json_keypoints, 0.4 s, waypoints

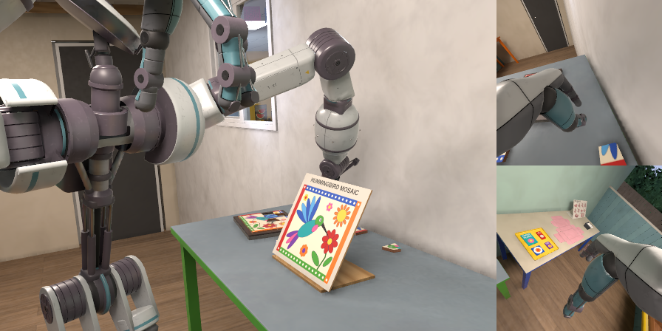R 649 -243 547, 0 0 -100, 100 0 0, 119, tips 21 -14 152, 30 130 154, 6 130 155. L 146 886 84, 10 31 -95, 95 -31 0, 9, tips 22 -38 152, 23 -80 154, 9 -54 91. Base. Camera 969 -515 538, -66 73 -16, 75 66 -6
{"right": {"points": [649.0, -243.7, 667.1, 579.8, -243.5, 546.9, 718.8, -243.4, 547.3], "thumb": [21.3, -13.6, 151.9], "index": [29.9, 129.6, 153.6], "middle": [5.7, 130.3, 154.5]}, "left": {"points": [134.3, 849.3, 197.7, 160.0, 881.5, 84.1, 132.6, 890.5, 84.1], "thumb": [22.0, -37.7, 152.4], "index": [23.5, -79.7, 153.5], "middle": [8.7, -54.2, 91.0]}, "base": [0.0, 0.0, 0.000]}

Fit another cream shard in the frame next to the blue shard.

{"right": {"points": [648.4, -243.3, 666.1, 579.0, -243.3, 546.1, 718.0, -243.3, 546.2], "thumb": [21.2, -13.5, 151.9], "index": [30.0, 129.5, 153.6], "middle": [5.7, 130.2, 154.5]}, "left": {"points": [219.4, 853.5, 181.9, 252.1, 884.1, 69.1, 218.2, 898.3, 69.1], "thumb": [21.0, -31.7, 153.4], "index": [22.8, -84.5, 154.1], "middle": [8.1, -54.2, 92.4]}, "base": [0.3, 0.2, 0.000]}
